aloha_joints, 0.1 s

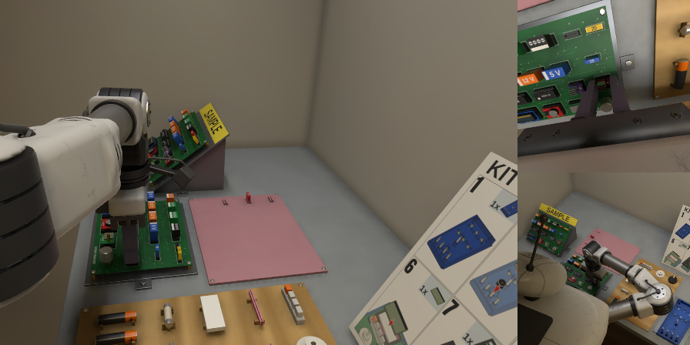R joints 61 101 -90 135 -83 82 83, 581 37 887, 0 0 -100, -17 -99 0, 21. Torso joints 606. Camera 496 -552 1293, 41 81 -41, 91 -42 7
[1.070, 1.760, -1.574, 2.350, -1.442, 1.436, 1.442, 0.19, 0.606]

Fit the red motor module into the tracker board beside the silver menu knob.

[1.062, 1.746, -1.612, 2.348, -1.476, 1.420, 1.447, 0.00, 0.606]
